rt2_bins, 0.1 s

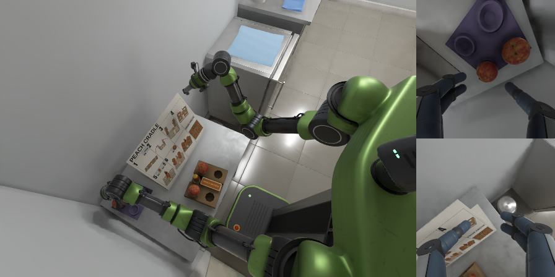R 649 -280 298, 41 -13 -90, -53 -84 -12, 51, tips 0 -35 145, 12 34 146, -12 33 146. L 765 267 108, 22 -20 -95, 68 73 0, 67, tips 0 43 145, 12 -41 146, -12 -41 147. Base. Camera 275 226 1036, 23 -37 -90, -89 -46 -4

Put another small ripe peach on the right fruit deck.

0 128 128 128 128 128 128 151 128 128 128 128 128 128 128 128 128 128 128 127 127 128 130 119 128 128 128 128 128 128 128 128 128 128 128 128
